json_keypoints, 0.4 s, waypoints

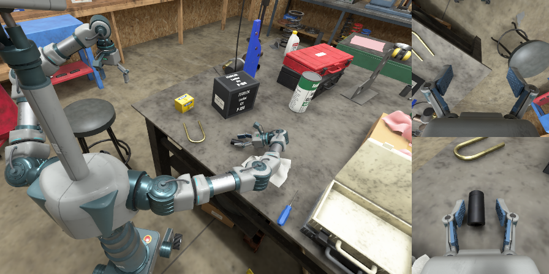R 515 -487 926, 15 87 -46, 99 -17 1, 58. L 478 106 1222, 0 0 -100, 0 100 0, 96. Base. Camera -266 -382 1728, 69 6 -72, 15 -99 6
{"right": {"points": [496.7, -592.4, 981.2, 476.8, -480.8, 925.8, 553.6, -494.1, 926.2]}, "left": {"points": [478.1, 105.2, 1342.2, 478.0, 163.5, 1222.3, 478.0, 47.5, 1222.0]}, "base": [0.0, 0.0, 0.000]}

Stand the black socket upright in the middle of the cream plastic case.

{"right": {"points": [494.5, -589.2, 978.4, 474.7, -477.5, 923.3, 551.5, -491.1, 923.2]}, "left": {"points": [478.1, 105.7, 1342.1, 478.0, 163.9, 1222.2, 478.0, 47.9, 1222.0]}}
